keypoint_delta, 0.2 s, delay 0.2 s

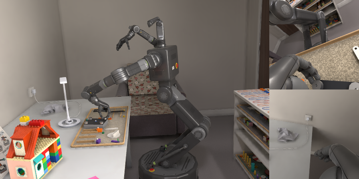R -123 218 2477, -12 91 -40, -96 0 29, 96, tips 15 -12 123, 21 106 124, 4 106 125, -13 107 122, -28 104 102. L -259 638 1788, 0 100 -1, -93 0 -37, 17, tips 16 -30 124, 24 -62 126, 7 -62 126, -9 -40 59, -21 -40 54. Base. Camera 696, -2 24 97, 100 7 0

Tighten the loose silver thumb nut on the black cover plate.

R500500500500500500500499500 L499500500515501518489500481t500490497i499505499m500506498r500499497l500499498 B500500500
